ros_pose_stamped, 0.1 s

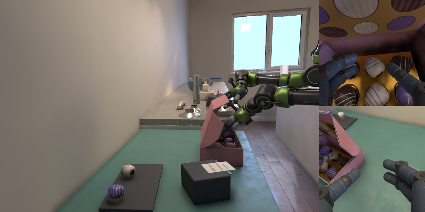R 557 -226 169, 68 49 -54, 58 -81 0, 36, tips 0 -27 145, 12 26 147, -12 26 146. L 574 0 91, 74 7 -67, -8 -98 -19, 45, tips 0 32 146, 12 -31 147, -12 -31 147. Base. Camera 608 979 394, 22 -96 -18, -98 -21 -4
right_pose: {position: {x: 0.5574, y: -0.2264, z: 0.1686}, orientation: {x: -0.837, y: -0.267, z: -0.455, w: 0.147}}
right_gripper: {position: 0.0358}
right_thumb: {thumb_x: 0.0000, thumb_y: -0.0270, thumb_z: 0.1455}
right_index: {index_x: 0.0115, index_y: 0.0258, index_z: 0.1470}
right_middle: {middle_x: -0.0115, middle_y: 0.0260, middle_z: 0.1464}
left_pose: {position: {x: 0.5736, y: 0.0004, z: 0.0911}, orientation: {x: -0.910, y: 0.077, z: -0.400, w: 0.071}}
left_gripper: {position: 0.0452}
left_thumb: {thumb_x: 0.0000, thumb_y: 0.0315, thumb_z: 0.1456}
left_index: {index_x: 0.0115, index_y: -0.0307, index_z: 0.1467}
left_middle: {middle_x: -0.0115, middle_y: -0.0309, middle_z: 0.1467}
base: {forward: 0.0000, left: 0.0000, turn_left: 0.000}

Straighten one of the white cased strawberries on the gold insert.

right_pose: {position: {x: 0.5572, y: -0.2263, z: 0.1686}, orientation: {x: -0.837, y: -0.267, z: -0.455, w: 0.147}}
right_gripper: {position: 0.0360}
right_thumb: {thumb_x: 0.0000, thumb_y: -0.0270, thumb_z: 0.1454}
right_index: {index_x: 0.0115, index_y: 0.0259, index_z: 0.1469}
right_middle: {middle_x: -0.0115, middle_y: 0.0257, middle_z: 0.1463}
left_pose: {position: {x: 0.5762, y: 0.0002, z: 0.0893}, orientation: {x: -0.910, y: 0.078, z: -0.400, w: 0.071}}
left_thumb: {thumb_x: 0.0000, thumb_y: 0.0320, thumb_z: 0.1454}
left_index: {index_x: 0.0115, index_y: -0.0308, index_z: 0.1466}
left_middle: {middle_x: -0.0115, middle_y: -0.0314, middle_z: 0.1467}
